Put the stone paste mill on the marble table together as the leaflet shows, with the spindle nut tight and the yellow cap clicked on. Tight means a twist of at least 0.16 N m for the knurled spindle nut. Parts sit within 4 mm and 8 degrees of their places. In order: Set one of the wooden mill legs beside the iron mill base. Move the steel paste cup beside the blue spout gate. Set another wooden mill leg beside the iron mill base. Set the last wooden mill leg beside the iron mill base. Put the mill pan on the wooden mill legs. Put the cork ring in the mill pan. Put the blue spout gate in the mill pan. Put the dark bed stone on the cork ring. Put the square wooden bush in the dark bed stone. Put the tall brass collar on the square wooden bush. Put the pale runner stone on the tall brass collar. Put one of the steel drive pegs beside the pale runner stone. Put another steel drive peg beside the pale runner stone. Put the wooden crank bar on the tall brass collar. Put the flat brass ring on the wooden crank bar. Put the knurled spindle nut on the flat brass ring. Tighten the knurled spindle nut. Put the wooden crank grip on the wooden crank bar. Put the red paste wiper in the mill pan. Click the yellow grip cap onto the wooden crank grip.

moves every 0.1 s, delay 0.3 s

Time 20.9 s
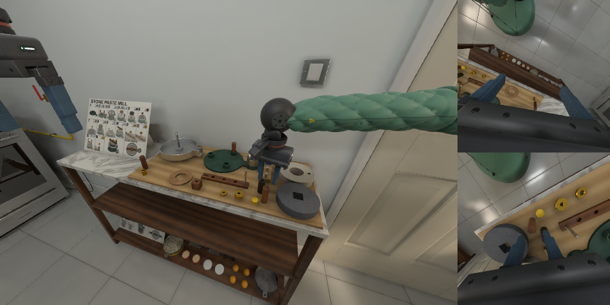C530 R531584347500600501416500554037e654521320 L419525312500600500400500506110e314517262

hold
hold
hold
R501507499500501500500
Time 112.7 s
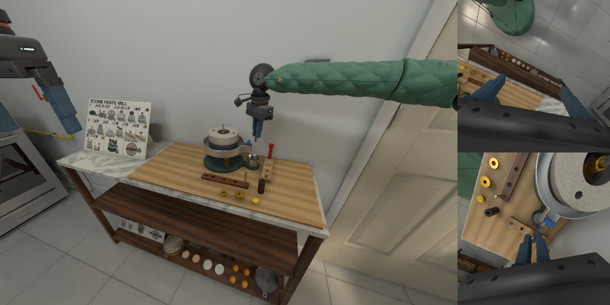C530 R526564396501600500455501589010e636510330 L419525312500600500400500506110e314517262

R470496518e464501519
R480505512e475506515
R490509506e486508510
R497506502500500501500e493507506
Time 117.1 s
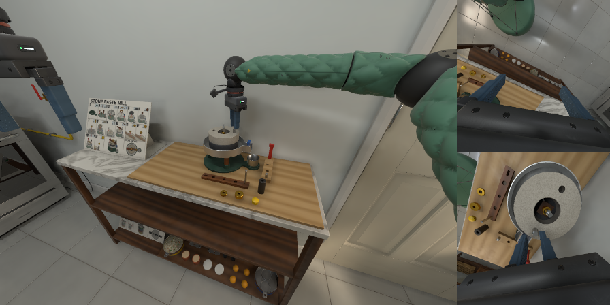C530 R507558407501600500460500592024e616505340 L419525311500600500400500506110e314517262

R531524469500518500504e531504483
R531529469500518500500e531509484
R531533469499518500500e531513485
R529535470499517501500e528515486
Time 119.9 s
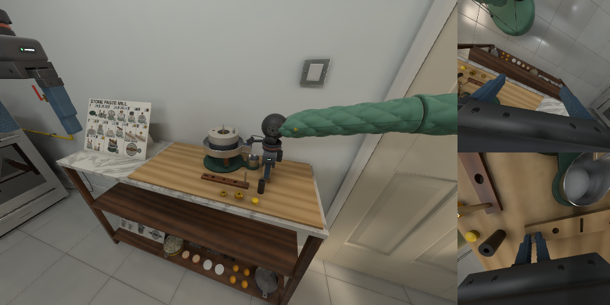C530 R539602375500600499530501595010e650520322 L419525312500600500400500506110e314518262

R500486499
R499478500
R497473502
R491467506e489486504
R484462511e481482509
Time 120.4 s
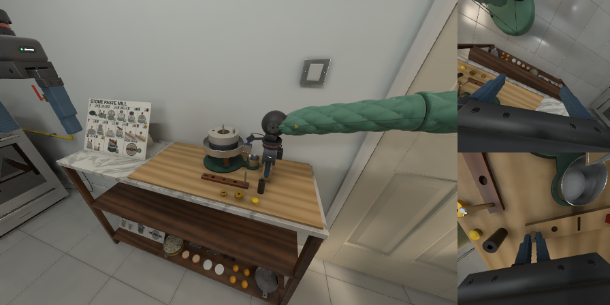C530 R539597375500600499530501595010e650518322 L419525312500600500400500506110e314518262

R477458516e475481513
R474459519
R471459521
R471463521
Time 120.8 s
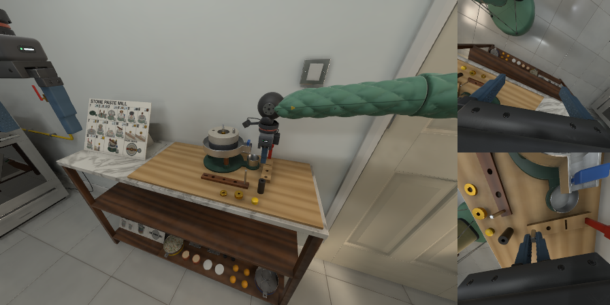C530 R532581380500600499530501595010e643510324 L418525312500600500400500506110e314518262

R469463522
R468465523e461485518
R466466524e458485518
R465469525e457489518
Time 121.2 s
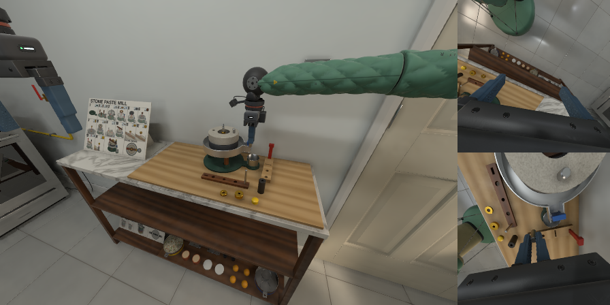C530 R518564390500600499530501595010e630503331 L419525312500600500400500506110e314517262

R464472526
R464476527
R462483527
R462493527
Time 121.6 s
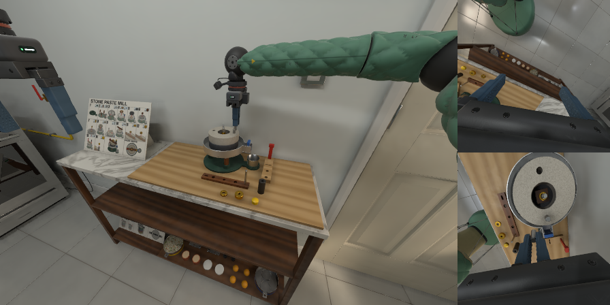C530 R503551401500600499530501595010e612496337 L419525312500600500400500506110e314517262

R468507523
R477521516e469513515
R487527509
R494524504
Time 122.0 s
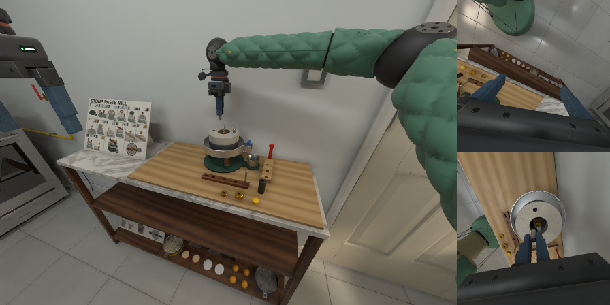C530 R488548412500600499530501595010e597496343 L419525311500600500400500506110e315517262

R498515501
hold
R501500499
hold
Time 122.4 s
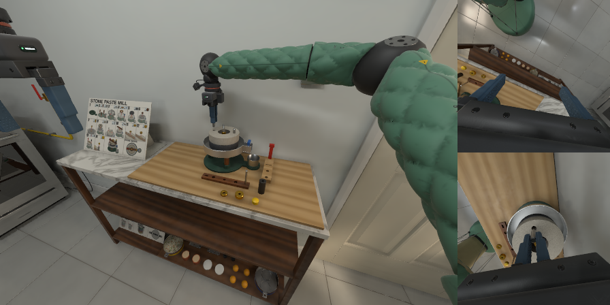C530 R482559416500600499530501595010e589502347 L419525311500600500400500506110e315517262

hold
R501500499
R501502499500501500500
R501503499
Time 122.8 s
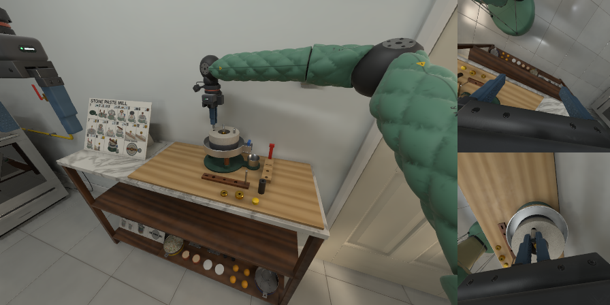C530 R482560416500600499530501595010e589502347 L419525311500600500400500506110e315517262

R501504498
R501504498
R501504499
R501504499
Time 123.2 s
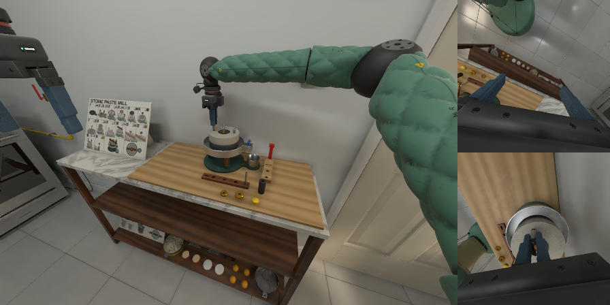C530 R482562416500600499531501595010e589503348 L419525311500600500400500506110e315517262

R501504499
R501503499
R501504499
R501504499
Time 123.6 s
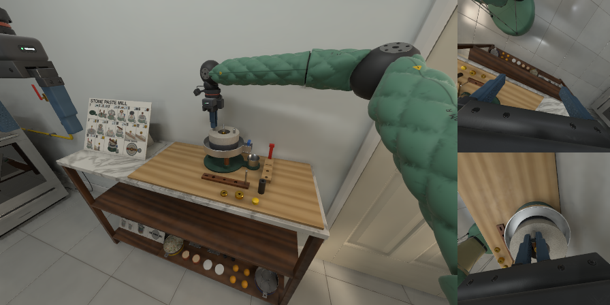C530 R482564416500600499531501595010e590504348 L419525311500600500400500506110e315517262

R501504499
R501503499
hold
R501498499
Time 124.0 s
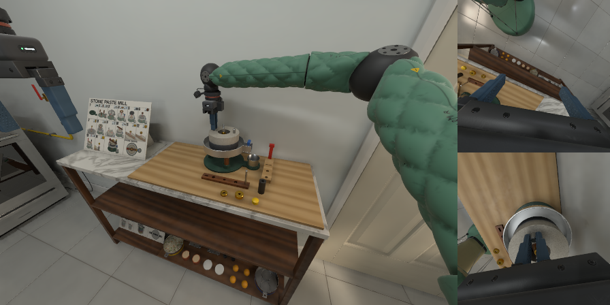C530 R482566416500600499531501595010e590505349 L419525311500600500400500506110e315517262

hold
hold
hold
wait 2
R501499499500500500514
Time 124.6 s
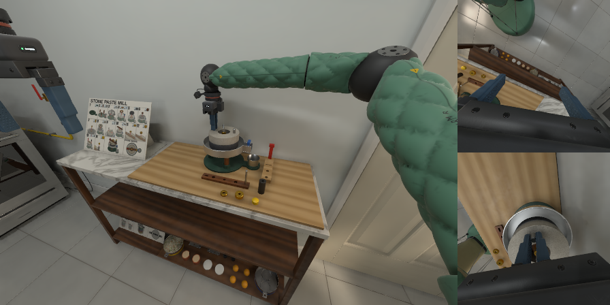C530 R482566416500600499531501595010e590505349 L419525311500600500400500506110e315517262

hold
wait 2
R501494498
R501486498
R503479495
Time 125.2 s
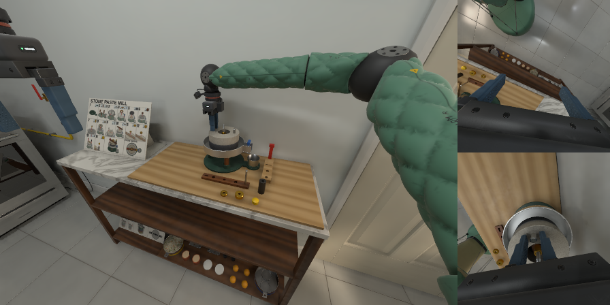C530 R482567416500600499531501595024e590505349 L419525311500600500400500506110e315517262

R506475489
R511474479500500500507
R518479466
R522488456500500500513e530490486
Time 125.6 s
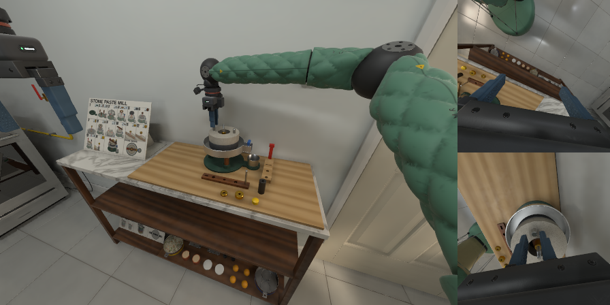C530 R483561415500600499531501595024e590503348 L419525311500600500400500506110e315517262

R524498452e533493485
R524509453500500500505e532500487
R523518455e531505489
R521526459500500500503e527509492
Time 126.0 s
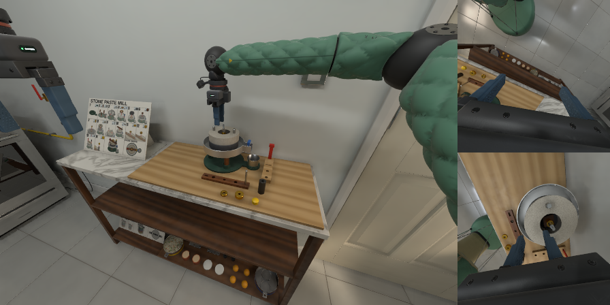C530 R491554399500600500531500595037e601497342 L419525311500600500400500506110e315517262

R519534462e525513495
R516539468e519518500
R513544475e513519503
R510548481e508521506
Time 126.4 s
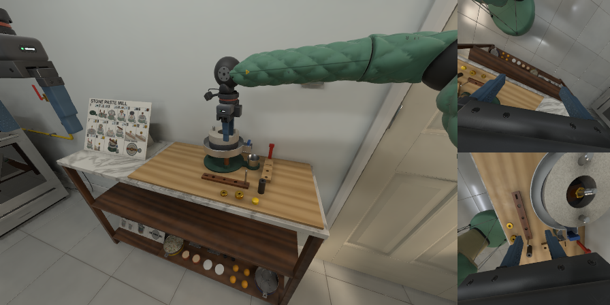C530 R500563381500600501531499595045e616497335 L419525312500600500400500506110e314517262

R507548487e504523509
R505542491e501522510
R503531494e499518509
R502519497e498512506
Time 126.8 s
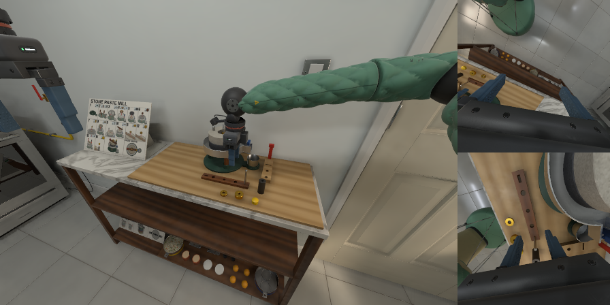C530 R505586371500600500531500595045e624506336 L419525312500600500400500506110e314517262

hold
hold
R500498499
hold
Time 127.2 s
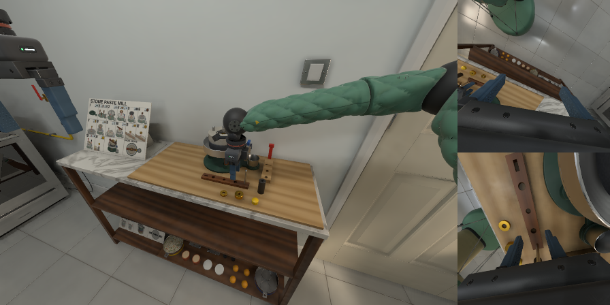C530 R506596369500600500531500595045e624510338 L419525312500600500400500506110e314517262

R501499499
R501500499
R501504499500499501500
R501509499
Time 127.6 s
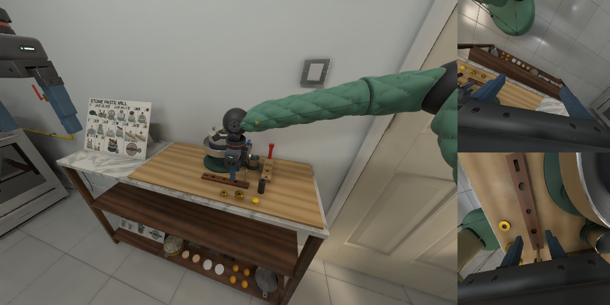C530 R506596370500600500531500595045e624510338 L419525312500600500400500506110e314517262

R501516499
R500521499
R500519499
R500513499
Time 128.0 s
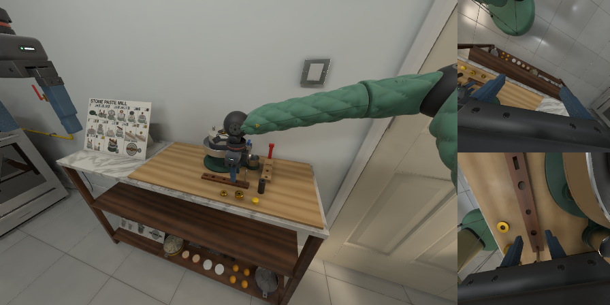C530 R506600370500600500530500595045e624513339 L419525312500600500400500506110e314517262

R501506498
hold
hold
R501499500500500500460
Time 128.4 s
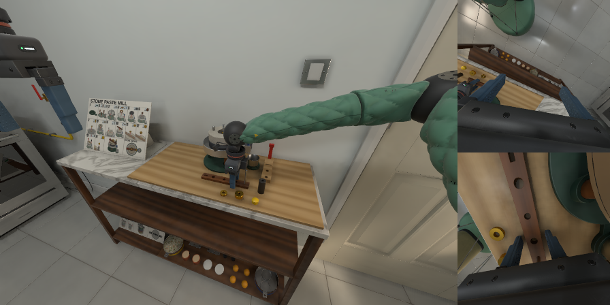C530 R506607369500600500530500595045e624517340 L419525312500600500400500506110e314517262

R500499500500500500460
R500499499500500500460
R501498499500500500490e497499502
R501497499500500500490
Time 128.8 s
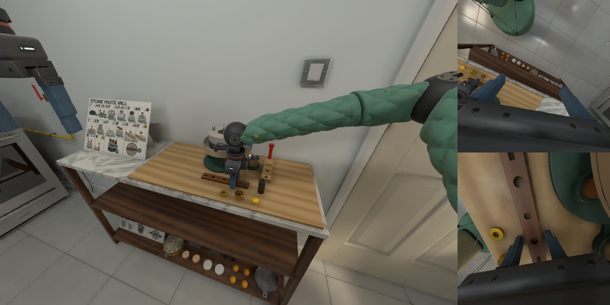C530 R506607369500600500530500595035e624517341 L419525312500600500400500506110e314517262

R501491499500500500490
R501481500
R501467501
R501455502e500483493
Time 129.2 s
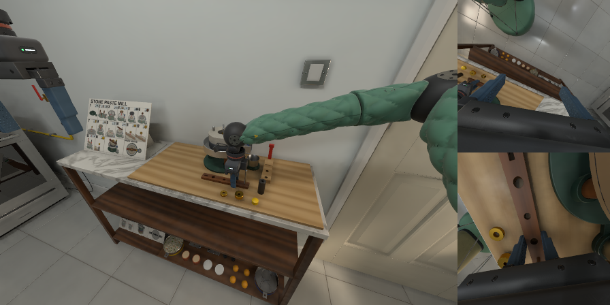C530 R506606369500600500530500595029e623516340 L419525312500600500400500506110e314517262

R500448505e499479492
R500447508e497481493
R500447513e495482494
R500449518e493485496
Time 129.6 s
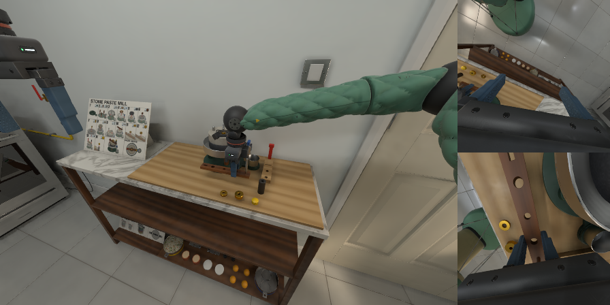C530 R506592370500600500530500595029e624510337 L419525312500600500400500506110e314517262

R500452524e490488500
R500455530e486490503
R500462537e483493506
R499471543e479498510
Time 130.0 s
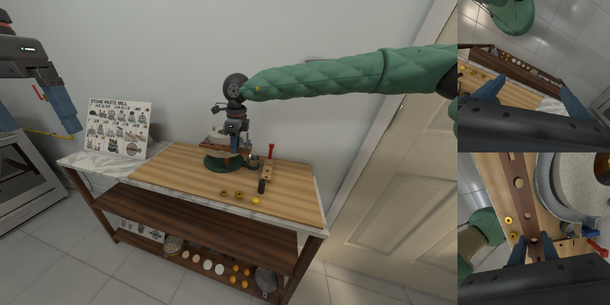C530 R505567379500600500530500595029e623500334 L419525312500600500400500506110e314517262

R499482546e477504514
R500492546e476508516
R500501535
R500506522
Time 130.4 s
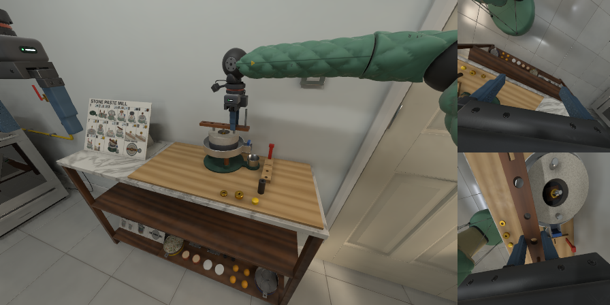C530 R505555395500600499530501595029e618497335 L419525312500600500400500506110e314517262

R501505510
hold
hold
hold
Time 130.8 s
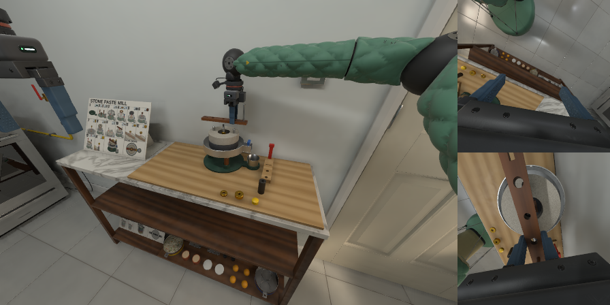C530 R504556409500600499530501595029e611500339 L419525311500600500400500506110e314517262

hold
R501501499500500501500
R501503499
R501504499
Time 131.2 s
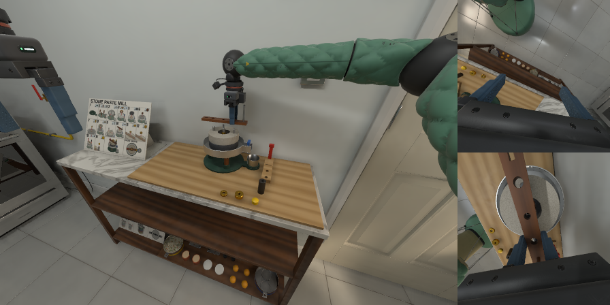C530 R504556409500600500530500595029e611500340 L419525311500600500400500506110e314517262

R501504498
R501504498
R501504499
R501504499
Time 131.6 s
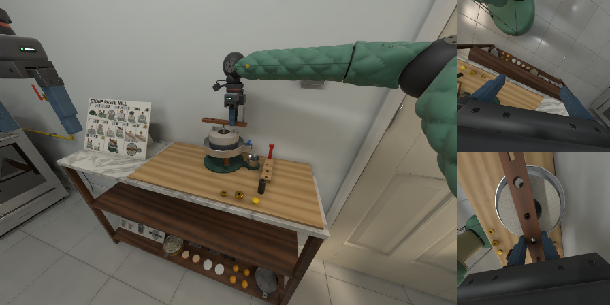C530 R504558409499600500530501595029e611502340 L419525311500600500400500506110e314517262

R501504499
R501504499
R501504499
R501504499
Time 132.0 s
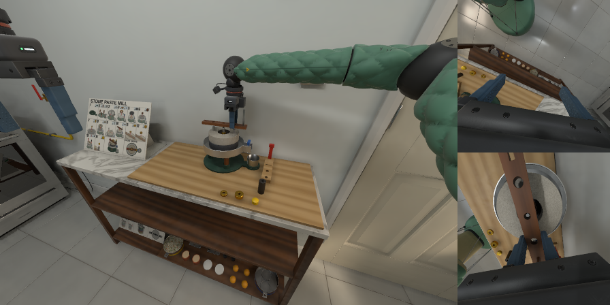C530 R504560409499600500530501595029e612502340 L419525311500600500400500506110e314517262

R501504499
R501504499
R501504499
R501504499
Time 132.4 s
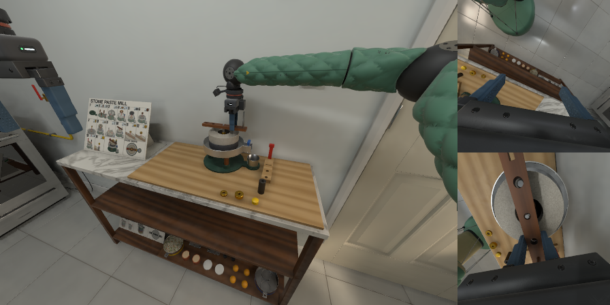C530 R504563409499600500530500595029e612504341 L419525311500600500400500506110e314517262

R501504498
R501504498
R501504499
R501504499
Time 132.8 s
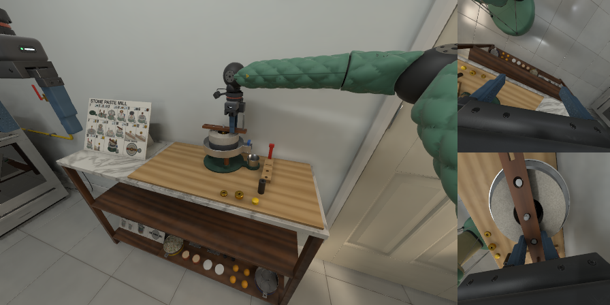C530 R504565409499600500530501595029e612505341 L419525311500600500400500506110e314517262

R501502499
R501498499
hold
hold
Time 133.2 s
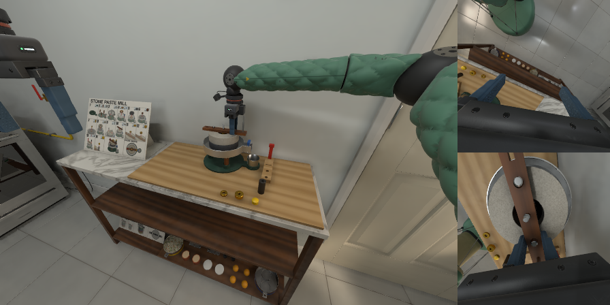C530 R504568409499600500530500595029e612506342 L419525311500600500400500506110e314517262

hold
hold
hold
R501499499500500500511
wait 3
R500497499
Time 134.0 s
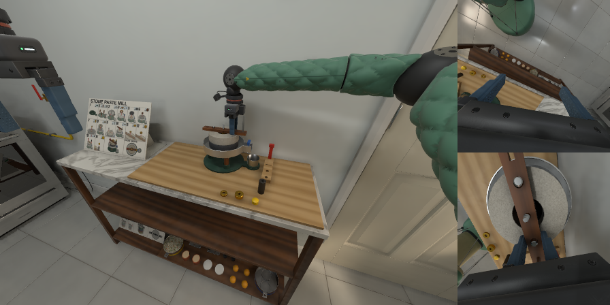C530 R504568409499600500530501595029e612506342 L419525311500600500400500506110e314517262

R500490498
R501483498
R501478494501497501500
R499478488500494501500
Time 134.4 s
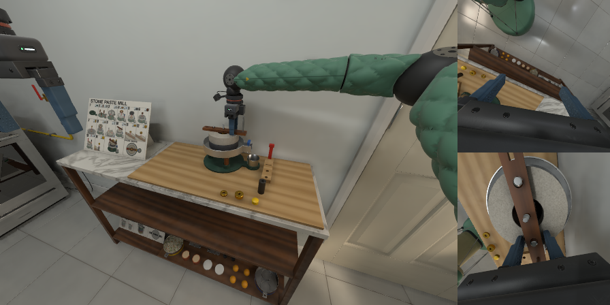C530 R504567409499600500530501595040e612505342 L419525311500600500400500506110e314517262

R497484477500490500500
R494492467500485499503
R493501458500483500500e505500498
R493508453500482500504e507503498
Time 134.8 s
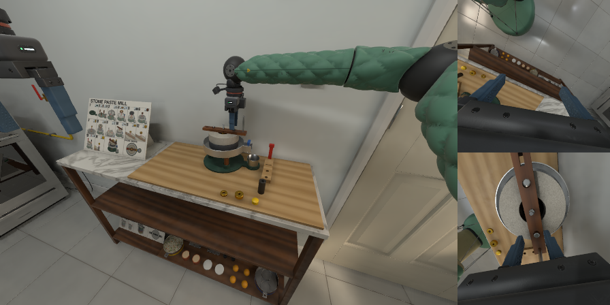C530 R504559405499600500524501597040e614503339 L419525311500600500400500506110e314517262

R493515450500482500500e507507500
R492521450499482500500e504511503
R493525453499483500500e503514505
R493529457500484500500e502515506
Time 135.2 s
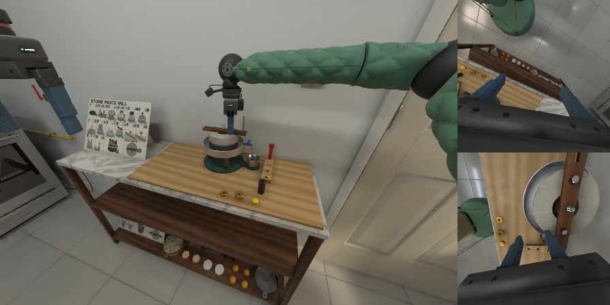C530 R501560390499600500502500600044e617502338 L419525311500600500400500506110e314517262

R494534461500485500500e499516508
R495539463499485500500e498520510
R496541471499488501500e497523511
R497542479500490500500e495524512
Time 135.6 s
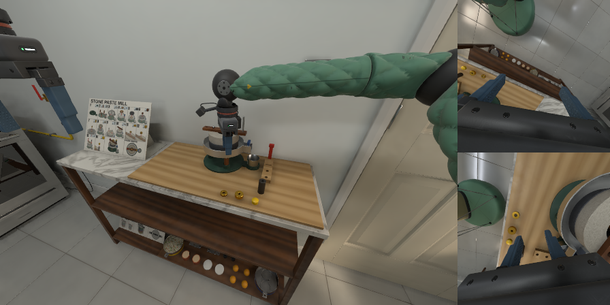C530 R497573367500600500473500596044e620507339 L419525312500600500400500506110e314517262

R499534487500493500500e495520510
R499523493
R500512496500499500500
hold
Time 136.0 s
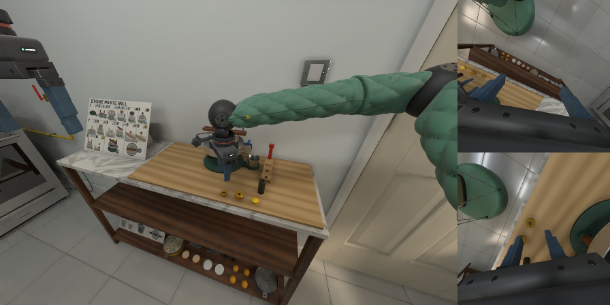C530 R495592356500600500456500590044e619516343 L419525312500600500400500506110e314517262

hold
hold
R501504500
R502510500
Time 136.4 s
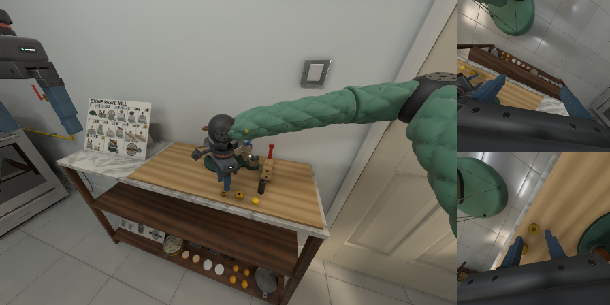C530 R495596355500600500455500589044e618517344 L419525312500600500400500506110e314517262

R502517499
R501521499
R501518500
R501512499
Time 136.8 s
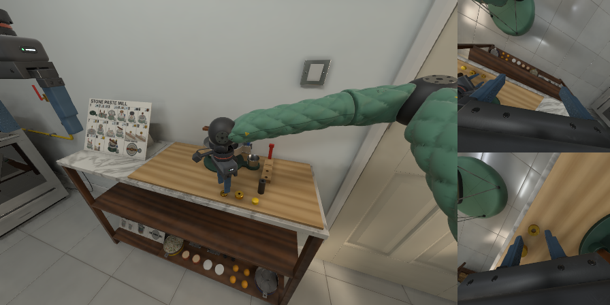C530 R495601355500600500455500589044e618520345 L419525312500600500400500506110e314517262

R501506499
hold
hold
R500498499500500500460
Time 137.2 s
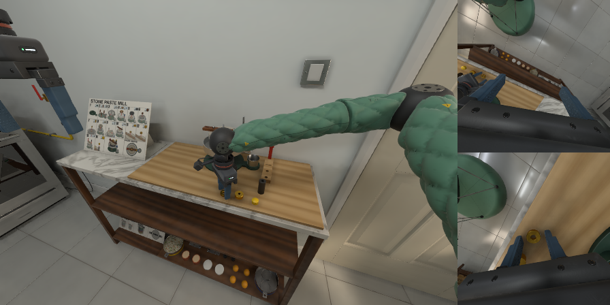C530 R495608355500600500455500589044e618524346 L419525312500600500400500506110e314517262

R500498499500500500460e498499501
R501499499500500501460
R501499499500500501462
hold
hold
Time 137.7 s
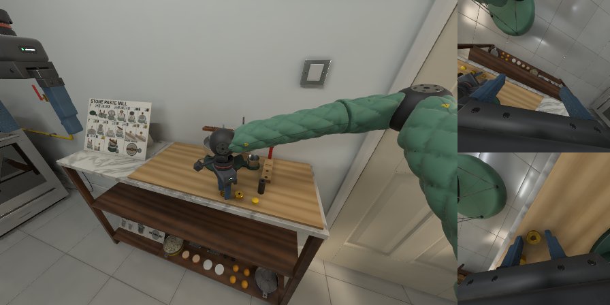C530 R495607356500600500455500589038e617523346 L419525312500600500400500506110e314517262

R501497499
R501491500500499500500
R501481501500498500500
R500468506500495500500
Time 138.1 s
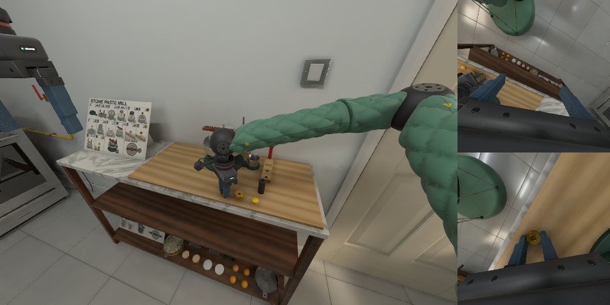C530 R495607356499600500455500589027e618523346 L419525312500600500400500506110e314517262

R500459511500492500500e498484496
R500456517501488500500
R501456524501485500500
R500458529500484500500
